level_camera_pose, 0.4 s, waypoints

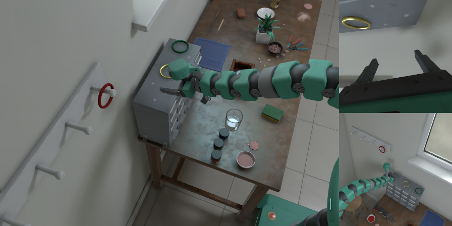R -23 888 729, -81 38 44, -42 15 -90, 92. Camera 2069, -2 84 54, 100 2 0
R494722432419538544458515410092

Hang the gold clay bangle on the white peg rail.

R498743463440567544441501419092
